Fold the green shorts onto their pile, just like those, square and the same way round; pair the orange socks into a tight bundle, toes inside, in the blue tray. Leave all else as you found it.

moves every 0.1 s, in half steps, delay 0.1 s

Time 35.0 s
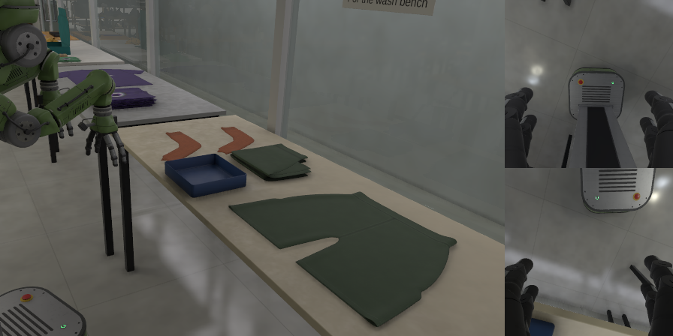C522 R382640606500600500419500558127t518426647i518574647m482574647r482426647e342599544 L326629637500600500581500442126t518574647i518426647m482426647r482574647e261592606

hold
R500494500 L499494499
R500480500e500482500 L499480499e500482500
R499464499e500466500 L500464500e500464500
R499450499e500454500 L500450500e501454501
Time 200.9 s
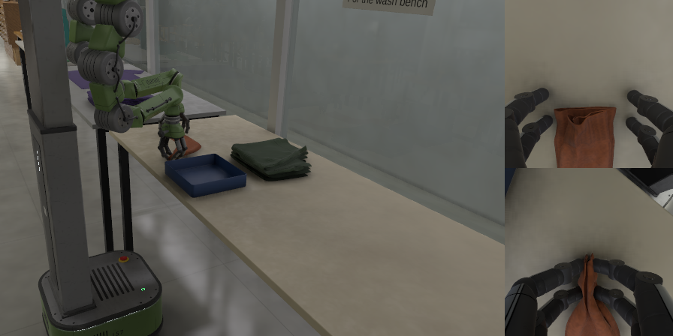C522 R429662668500600500407500537006t518489643i518511642m482512642r482486643e393603600 L417661754500600500583500555087t518551647i518448646m482450646r482552646e358602705

Rt500496503i500510503r500492503 Lt500477496i500536493m500534493r500464493
Lt500510500i500482502m500481502r500518502
Ri500502501r500498501 Lt500529501i500463505m500463505r500537505
Rt500499501 Lt500510504i500487504m500486504r500514504
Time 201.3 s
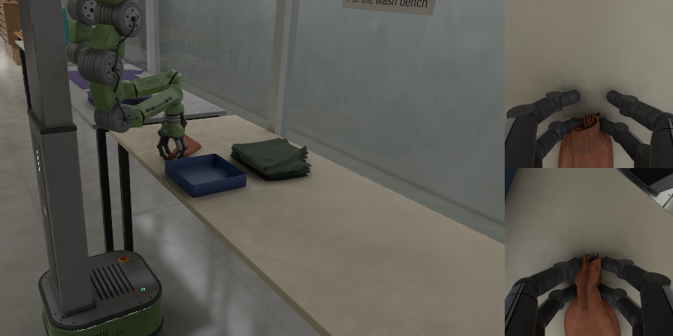C522 R429662668500600501407500537021t519485646i518522646m482517645r482479646e393603600 L417662754500600500584500555044t518534645i518474645m482473645r482526645e358602704

Rt500491502i500507501m500511502r500492501 Lt500497500i500497500m500496500r500506501
R499504499t500476502i500519501m500523502r500480501 Lt500494500i500497500m500498500r500506501
Rt500467501i500527501m500530502r500473501 Lt500506499i500488500m500488500r500513500
Rt500470499i500524499m500528500r500476499 Lt500510500i500483500m500487500r500518500
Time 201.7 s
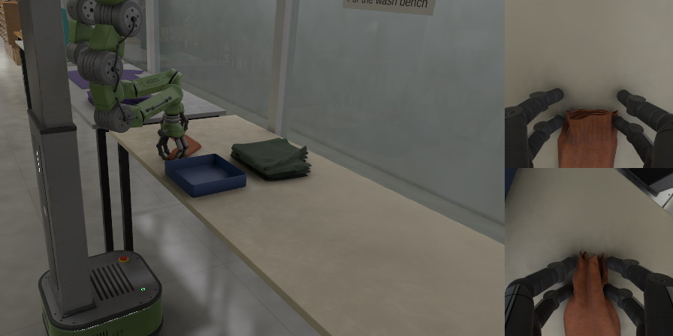C522 R429661668500600501407500537045t519472647i518532647m482528646r482468647e393603600 L417661754501600500584499555064t518541647i518461647m482460647r482539646e358602705

Rt500478498i500519499m500524499r500482499 Li500484499m500488499r500518499
Rt500494499i500508499m500519498r500489498 Li500487499m500492499r500513499
Rt500501500i500501500m500514499r500497500 Lt500501500
Rt500506500i500496500m500501500r500503500 Lt500497500i500501500m500502500r500499500
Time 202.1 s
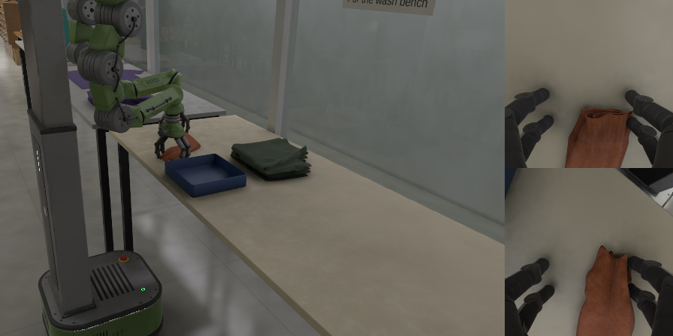C522 R429662668500600501407499537091t519447646i518553646m482554646r482447646e393603600 L417662754500600500584500555090t518550647i518444646m482448646r482557646e358602704

Rt500507501i500495501m500492502r500506501 Lt500497500i500506501m500505501r500494501
R496504499t500513500i500483500m500478501r500519500 Lr500493501
Rt500522498i500467497m500464497r500534497 Li500507501r500492501
R499504499t500532493i500453489m500452489r500547489
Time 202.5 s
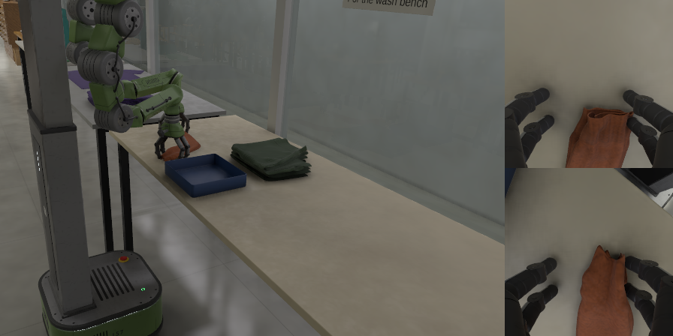C522 R429661668500600501407500537071t519458647i518545647m482545647r482457646e393603600 L417661754500600500584500555085t518547647i518446646m482449646r482556646e358602705

Ri500465490m500465490r500534490 Lt500501500r500493501
Rt500492502i500511503m500512503r500487503 Lt500501500i500505500m500501500r500493501
Rt500477505i500530508m500532507r500467507 Lt500492500i500519500m500519499r500479500
Rt500474504i500534506m500542504r500459505 Lt500477497i500538494m500538493r500461495
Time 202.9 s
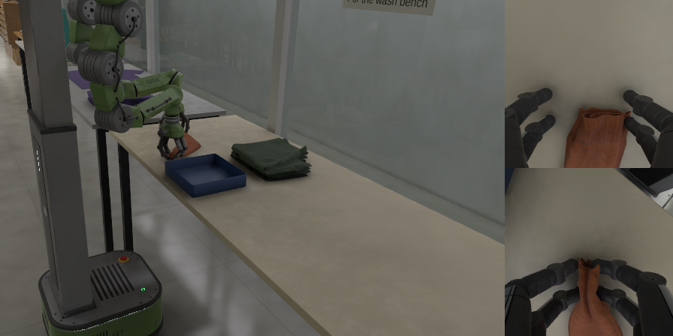C522 R429662668500600500407500537027t519476644i518518643m482520644r482480644e393603600 L417661754500600500584500555082t518548647i518450646m482451647r482552646e358602705

Rt500480501i500524501r500473501 Lt500468493i500547488m500547487r500452488
R500500500t500490500i500518500m500521499r500481499 L500498500500500500500t500469491i500540486m500538486r500459486
R500500500t500496500i500513500m500504500r500488499 Lt500474491i500527488m500527489r500471488
Ri500509500m500495501r500498500 Lt500483495i500516495m500522492r500478492
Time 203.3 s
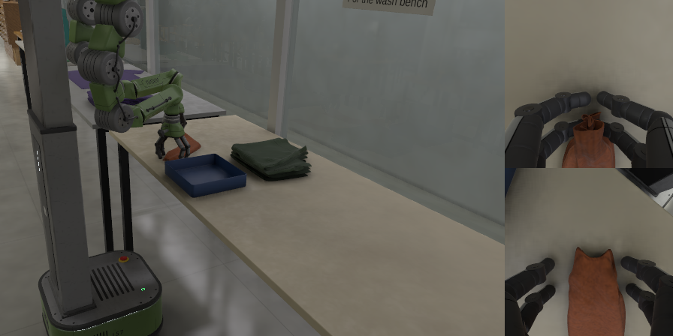C522 R429661669500600500407500537080t519452646i518548646m482556646r482447646e393603600 L417661754501600500583500555000t518512639i518498635m482491638r482511639e358602704

Ri500501500m500492501r500506501 Lt500487497m500524491r500476491
Ri500497500r500508501 Lt500486495i500514495m500525488r500474488
Ri500495500m500496500 Lt500515505i500476509m500482506r500515505
Ri500496500r500505500 Lt500521504i500471508m500473505r500524504
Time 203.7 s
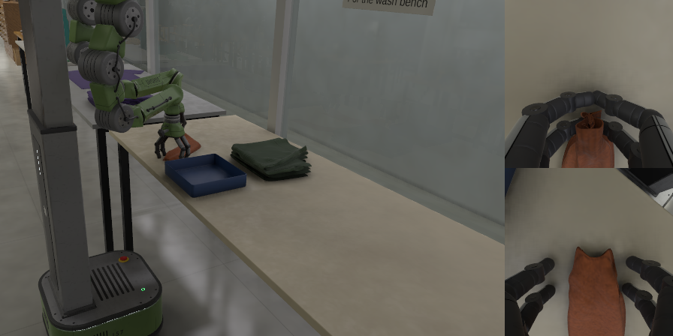C522 R429661669500600500407500537083t519452646i518551646m482549647r482450647e393603600 L417661754500600500583500555000t518509642i518499638m482491642r482511643e358602705

Lt500525504i500467507m500463503r500533503
Rr500503500 Lt500521501i500474502m500474500r500529500
Rr500503500 Lt500519501i500479501m500484500r500529499
Lt500513500i500486500m500493500r500523498
